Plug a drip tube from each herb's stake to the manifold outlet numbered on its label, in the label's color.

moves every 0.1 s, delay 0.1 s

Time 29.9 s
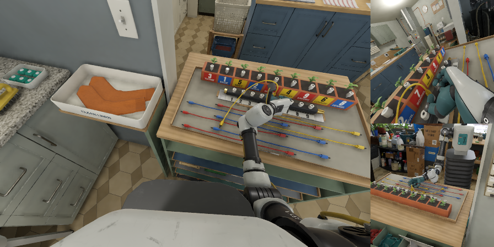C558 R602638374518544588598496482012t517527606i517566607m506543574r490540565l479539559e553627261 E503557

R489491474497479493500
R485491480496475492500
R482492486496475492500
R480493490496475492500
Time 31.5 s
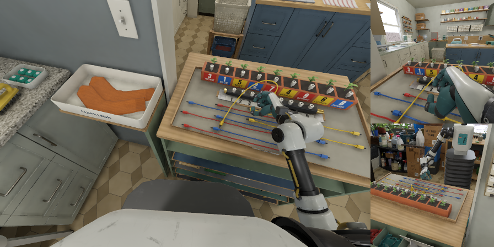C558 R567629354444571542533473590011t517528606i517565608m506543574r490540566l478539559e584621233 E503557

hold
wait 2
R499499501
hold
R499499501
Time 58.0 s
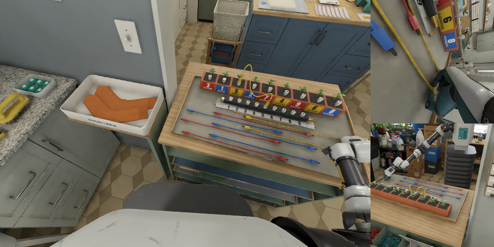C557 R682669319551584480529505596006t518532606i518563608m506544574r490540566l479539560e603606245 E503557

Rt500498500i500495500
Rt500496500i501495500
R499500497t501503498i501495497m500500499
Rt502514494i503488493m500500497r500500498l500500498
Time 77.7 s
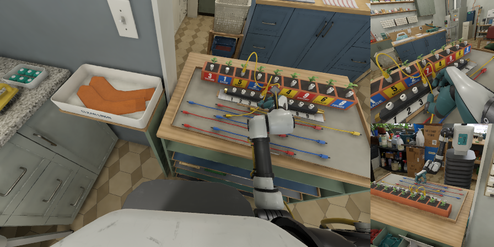C558 R585634364472568568590493543010t518529607i518565607m506543574r490540566l479539559e558630246 E503557

R493498491491474496500
R493497491491475497500
R493496491492475497500
R493497491492475497500
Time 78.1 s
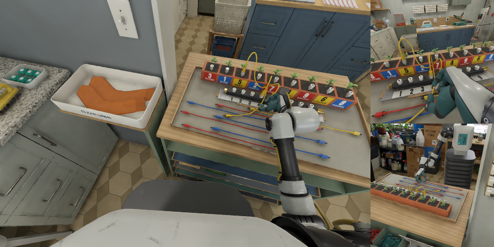C558 R581634360455577545567496574010t518529607i518565607m506543574r490540566l479539559e575625243 E503557

R492498490492475497500
R492498488492476497500
R490499486494481498500
R490499485496488499500
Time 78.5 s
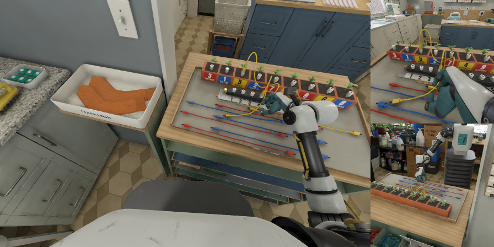C558 R578634355447582521540502592010t518529607i518565607m506543574r490540566l479539559e589617244 E503557

R493499490498495499500
hold
hold
R499499500
R497500501500499500500
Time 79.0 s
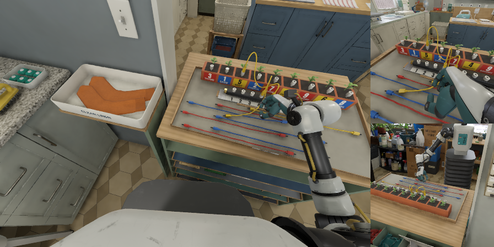C558 R576634350447584512529505595010t518529607i518565607m506543574r490540566l479539559e592615243 E503557

R484503504499495499500
R470506508499491498500
R458509513500485497500
R455511514499482496500
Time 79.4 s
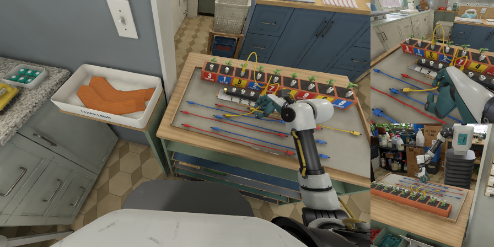C558 R569636352447585508523505597010t518529607i518565607m506543574r490540566l479539559e584620248 E503557

R458513513499483496500
R464516510500486497500
R478518505500491498500
R491518501500495499500
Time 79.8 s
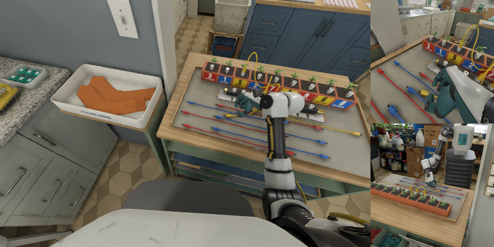C558 R554642356451587495500506600010t518529607i518565607m506543574r490540566l479539559e565625260 E503557

R497511499
hold
hold
hold
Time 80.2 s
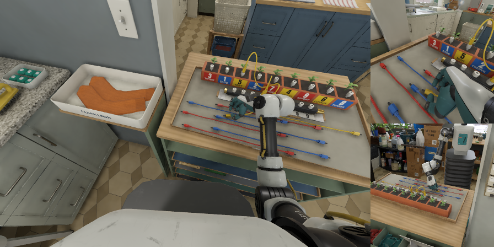C558 R550648357452587492494506600010t518529607i518565607m506543574r490540566l479539559e561626261 E503557

R496505499500501500500
R494511498
R495512498
R498509499
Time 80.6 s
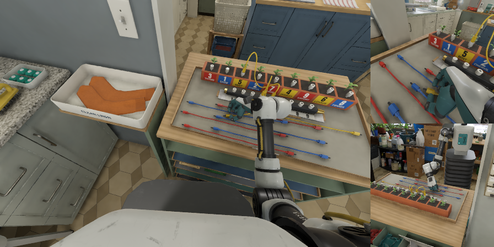C558 R549652357452587492494506600010t518529607i518565607m506543574r490540566l479539559e560626260 E503557

R499507499
R499505499
R499502499
hold
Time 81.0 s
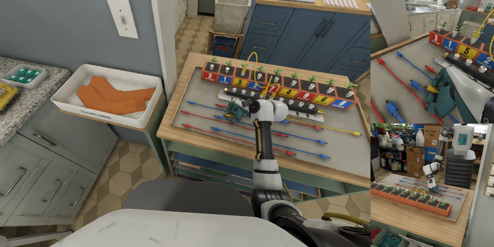C558 R548655357452587492495506600010t518529607i518565607m506543574r490540566l479539559e559627259 E503557

hold
Rt500505500i500495501
hold
Ri500495500
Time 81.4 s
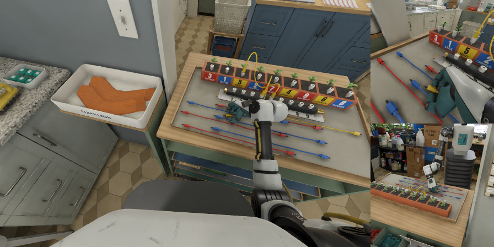C558 R548655357452587492495506600008t518530607i518563608m506543574r490540566l479539559e559627259 E503557

Ri501494499
Rt500502499i501494499
Rt500498499i501494499
Rt500503497i501495497
